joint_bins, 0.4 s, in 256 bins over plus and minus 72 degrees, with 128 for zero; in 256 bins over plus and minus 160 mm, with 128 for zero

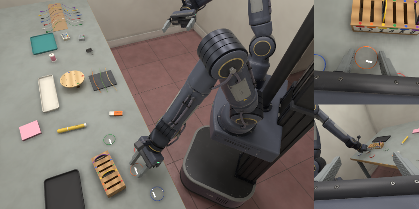R joints 1 27 -8 104 69 84 68, 444 -60 1077, -2 100 -7, 94 -1 -33, 110. L joints 16 23 -29 127 38 -21 151, 351 511 828, 32 51 -80, 83 -56 -3, 49. Torso joints 467. Camera 154 777 1609, 26 -58 -78, -90 -43 2

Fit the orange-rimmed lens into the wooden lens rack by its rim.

128 128 128 128 128 128 128 255 83 144 71 118 165 166 87 109 128
